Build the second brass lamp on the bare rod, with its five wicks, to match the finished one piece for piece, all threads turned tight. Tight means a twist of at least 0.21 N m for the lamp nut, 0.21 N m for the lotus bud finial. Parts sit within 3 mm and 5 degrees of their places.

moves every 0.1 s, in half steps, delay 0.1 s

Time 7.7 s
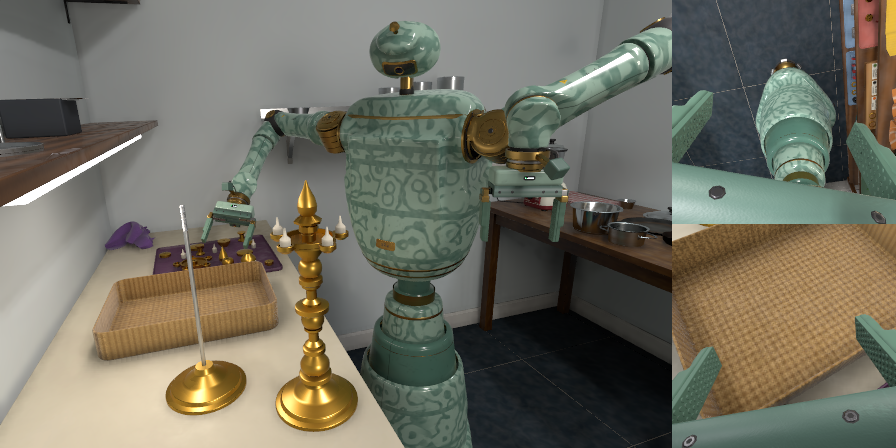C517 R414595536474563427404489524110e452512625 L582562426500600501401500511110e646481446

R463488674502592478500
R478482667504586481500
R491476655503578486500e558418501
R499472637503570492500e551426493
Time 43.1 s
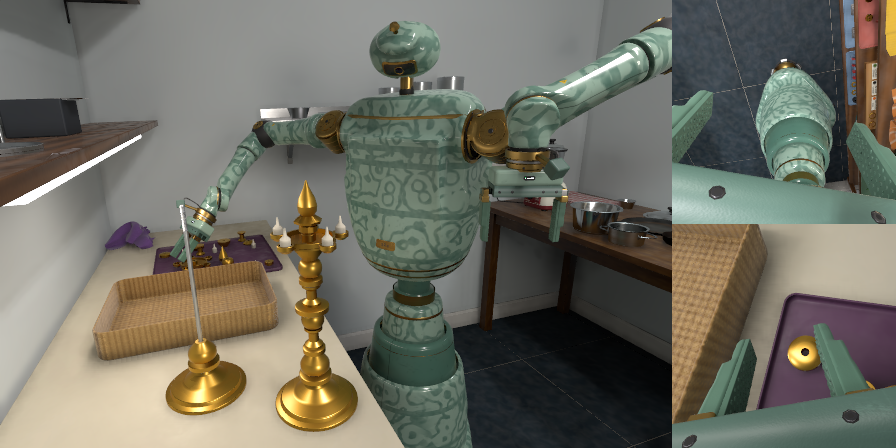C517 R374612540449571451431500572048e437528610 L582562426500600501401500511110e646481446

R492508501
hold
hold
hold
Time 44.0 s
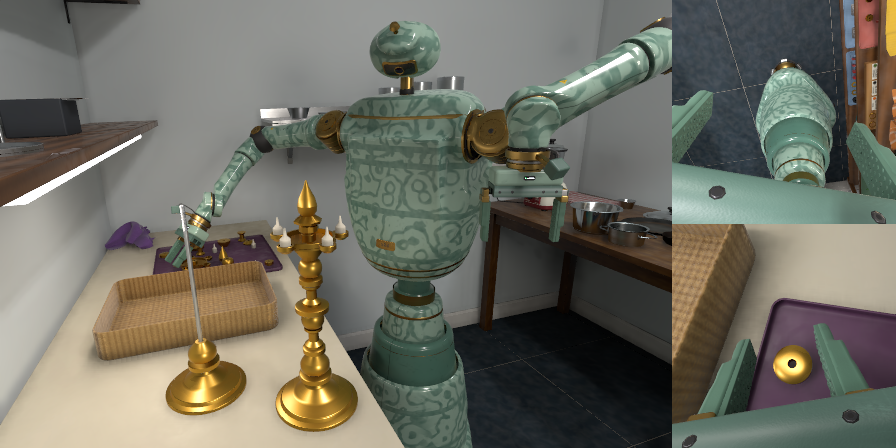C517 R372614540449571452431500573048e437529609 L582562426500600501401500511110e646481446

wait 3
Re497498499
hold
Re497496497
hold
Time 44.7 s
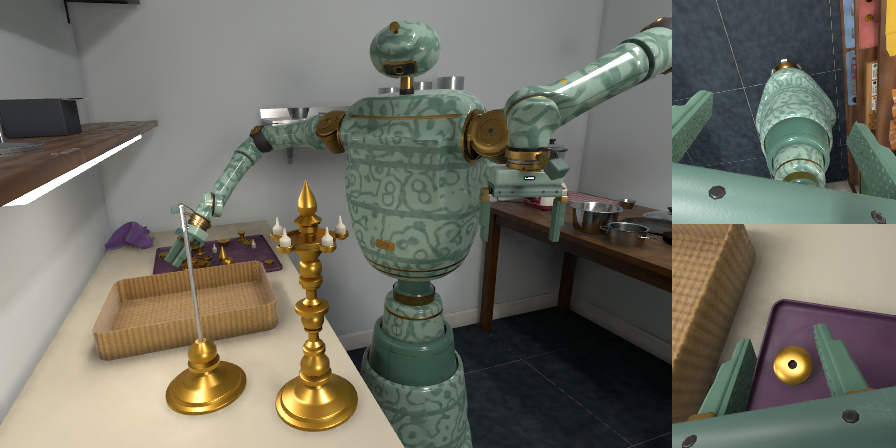C517 R372614540449571452431500573048e437529609 L582562426500600501401500511110e646481446

Re497498499
Re497498499
R500498500500492500500e497496499
R504498500499482498500e497496499
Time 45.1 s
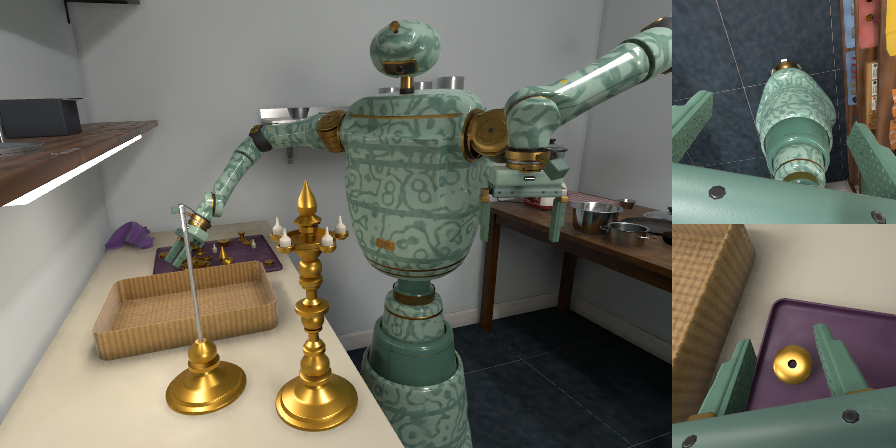C517 R372614540450571451430500571048e436528608 L582562426500600501401500511110e646481446

R504506499498476501500e487486483 Le501500502
R502514499499476503500
R500520500501474502500e479488467
R498530507503480501500
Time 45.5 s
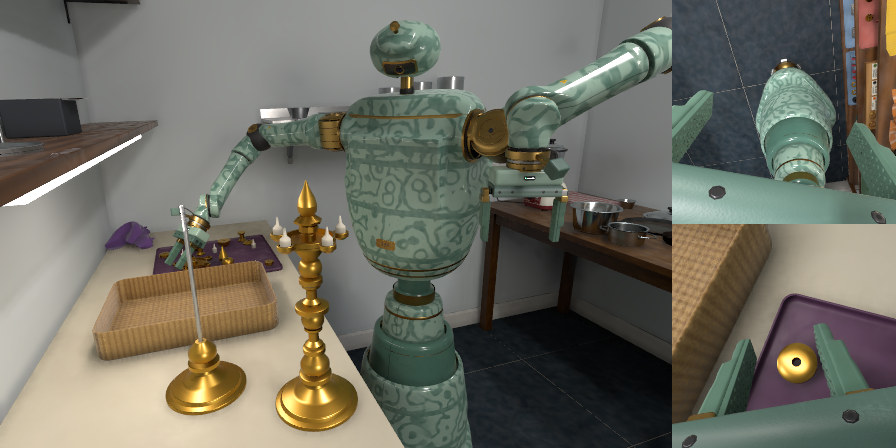C517 R372616539457570443420500560048e434527605 L582562426500600501401500511110e646481446

R505546507
R504546505
R501538502
R501528502498500501500
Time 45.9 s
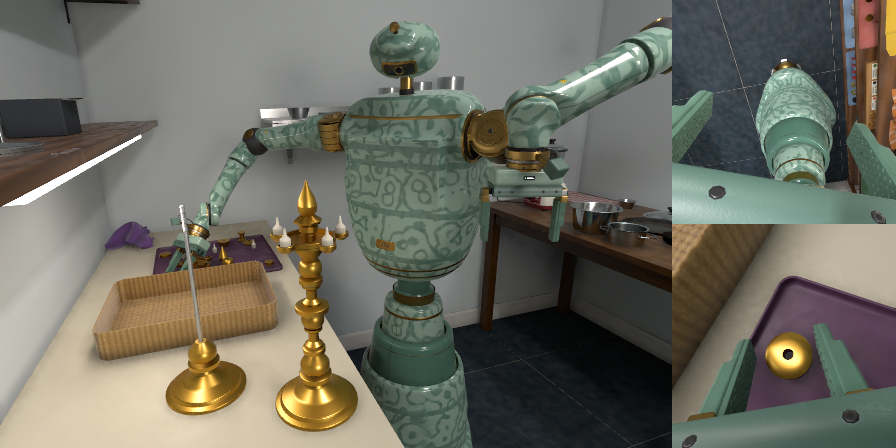C517 R372626540460571442417500556048e432532601 L582562426500600501401500511110e646481446

hold
R501502502
R500498500
R500500500500500500460
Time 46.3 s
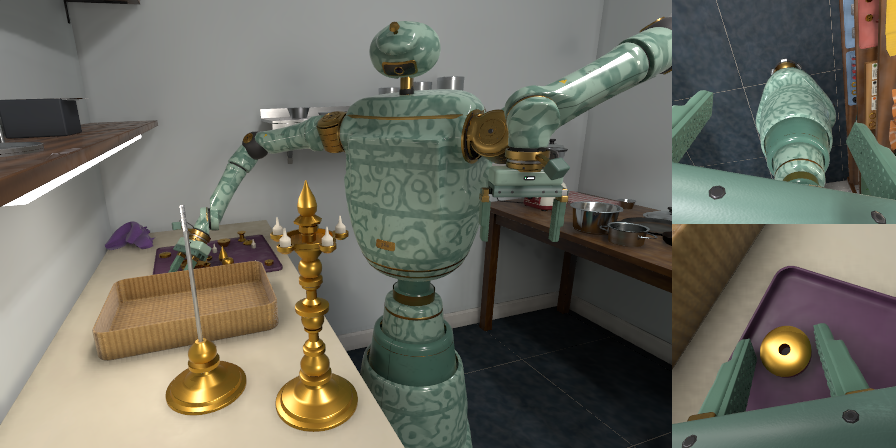C517 R373628540460571441417500556048e432533600 L582562426500600501401500511110e646481446

R500500500500500500460
R500500500500500500490
R500498500500500500490
R500498500500500500490
hold
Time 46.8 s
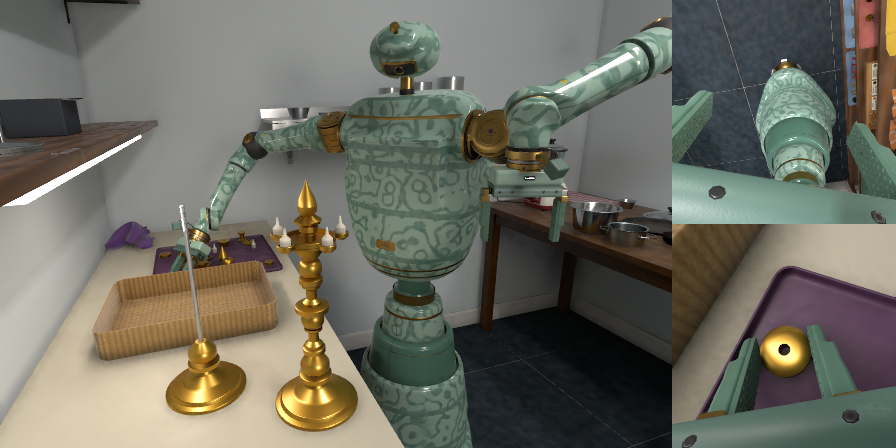C517 R372628540460571442417500556038e432533600 L582562426500600501401500511110e646481446

hold
hold
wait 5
R503472497500502500500
R506446493
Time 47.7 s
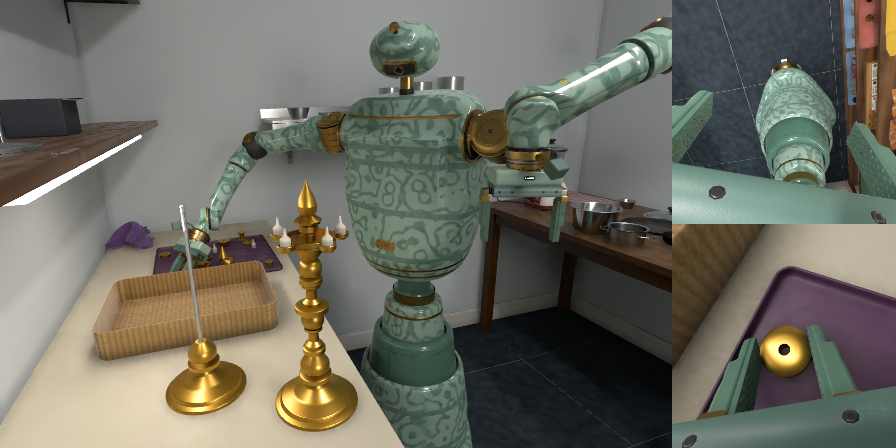C517 R373624540460571442418500557038e432532601 L582562426500600501401500511110e646481446

R518432480500508500500
R527428464500514500500
R537428452500518500500
R546432442499520498500
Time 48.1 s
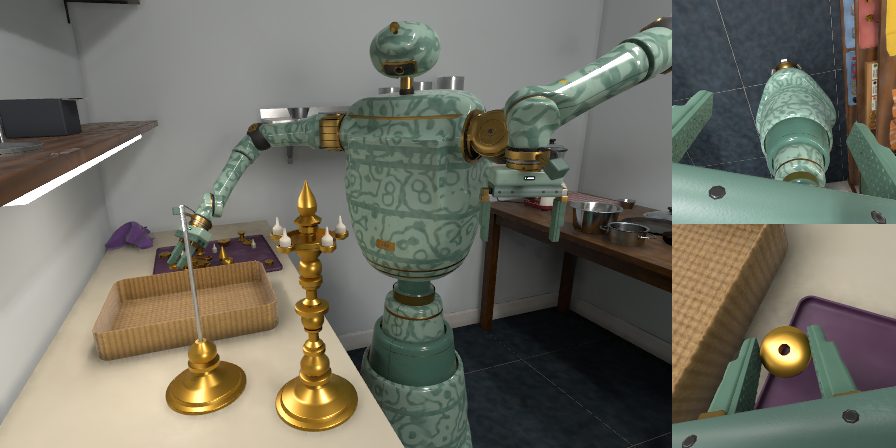C517 R378611533455571446423500564038e436526608 L582562426500600501401500511110e646481446

R551432436500522500500
R551434431500524500500
R553438431500526500500
R556442427500526500500
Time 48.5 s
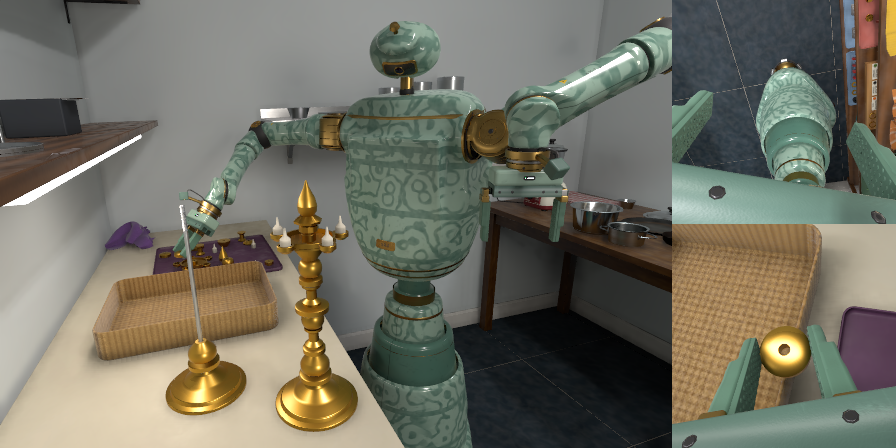C517 R389597519446571455436500577038e435525607 L582562426500600501401500511110e646481446

R556444427500526500500
R558446427500528500500
R558448427500528500500
R560450426500526500500
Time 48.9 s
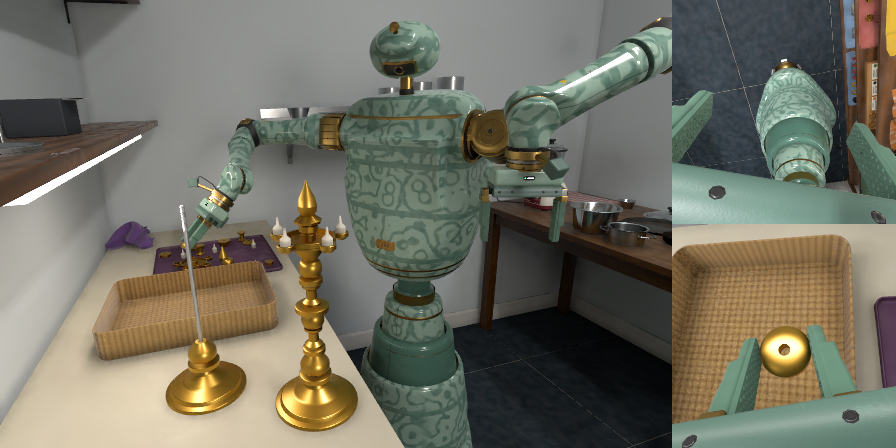C517 R402584502437570468455500589038e427522590 L582562426500600501401500511110e646481446

R560450426502526499500
R560448426502526499500
R560446426502524499500
R560448426500522500500
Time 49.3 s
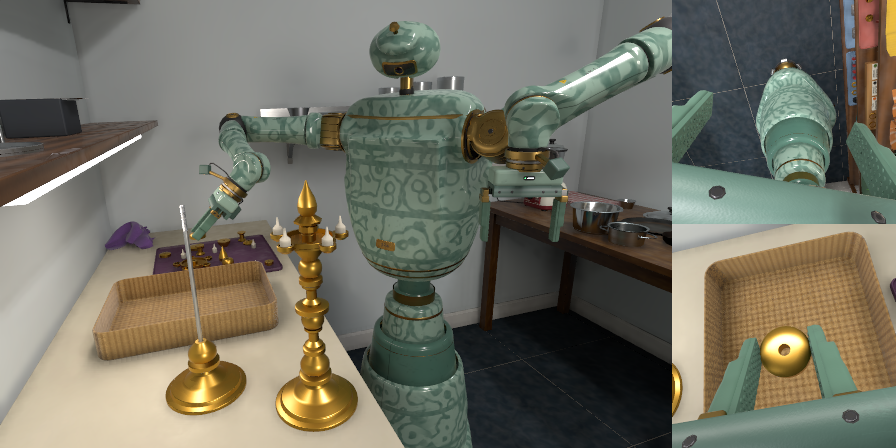C517 R413574489433571478469500595038e422516565 L582562426500600501401500511110e646481446

R560446426500520500500
R560444426502518499500
R560442426501512497500
R558438429499506498500
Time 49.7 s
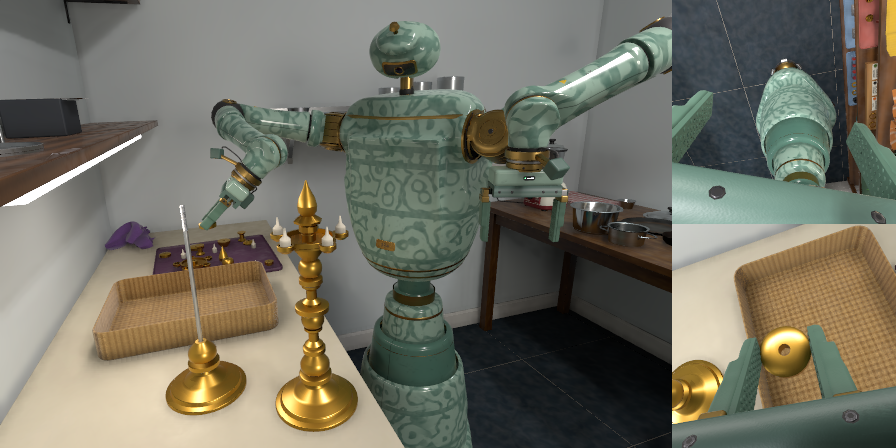C517 R425563473431571487482499598038e427505540 L582562426500600501401500511110e646481446

R554436433498496501500
R548432435498486501500
R539434438500474500500
R529440442500466500500
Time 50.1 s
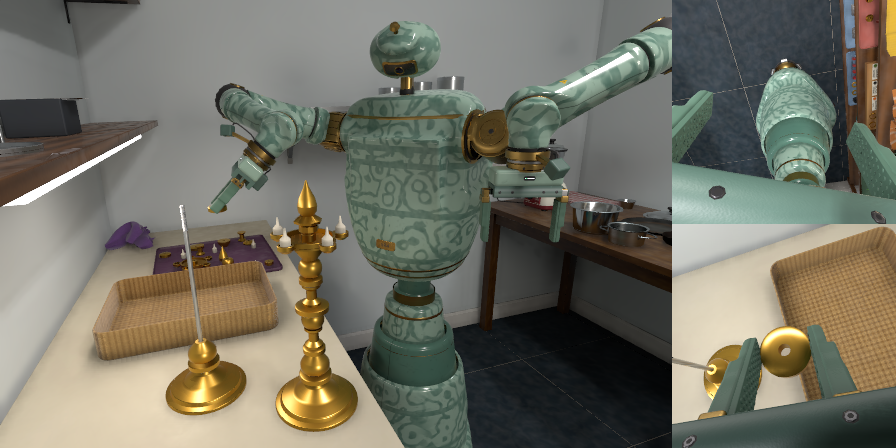C517 R436549459432571481473500596038e434498529 L582562426500600501401500511110e646481446

R517448442498462501500
R508454437498462501500
R501458429498462501500
R495464425498460501500
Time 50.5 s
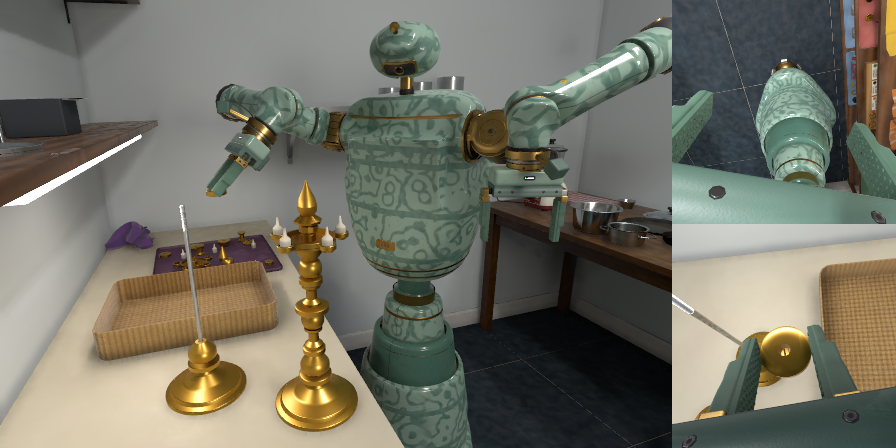C517 R438539445440571464448500585038e434500527 L582562426500600501401500511110e646481446

R490468423498460501500
R487470420498462501500
R484474418498462501500
R484480418496460501500
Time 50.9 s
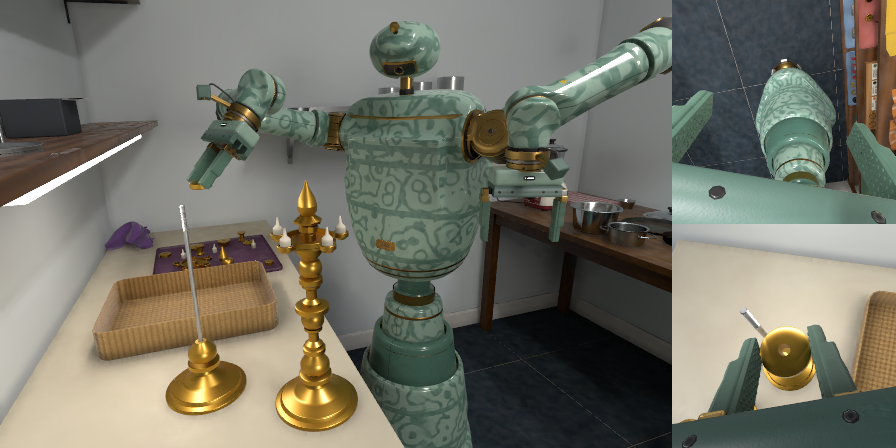C517 R435532426454572447424500565038e436506523 L582562426500600501401500511110e646481446

R486494428496466501500
R486510447496474501500
R492516469498484501500
hold
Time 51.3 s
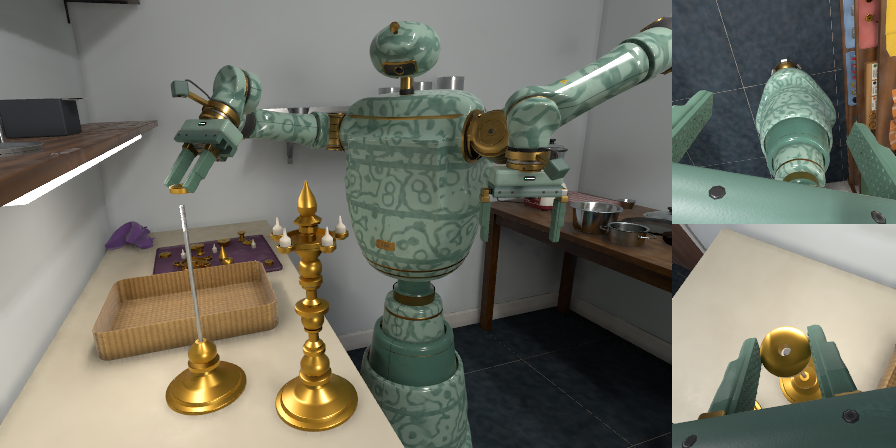C517 R433534416463571440415500552038e438511518 L582562426500600501401500511110e646481446

hold
hold
hold
hold
R501500502
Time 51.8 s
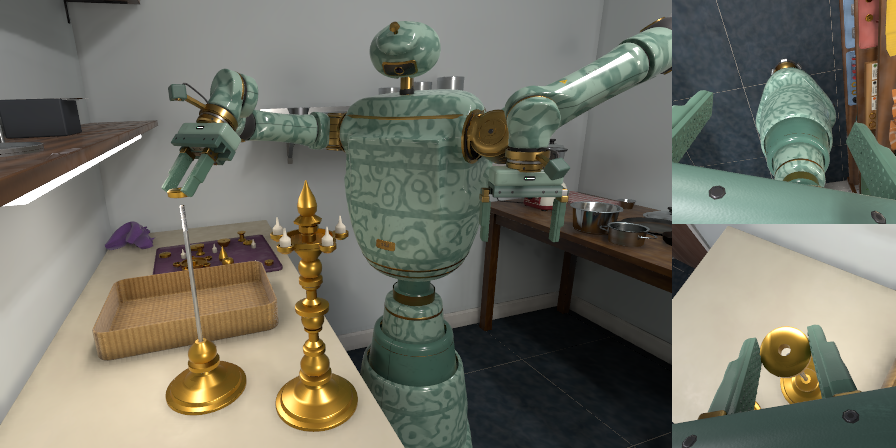C517 R433534416463571440415500552038e437512518 L582562426500600501401500511110e646481446

R501500502
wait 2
R501506502
R501514502
R501516502
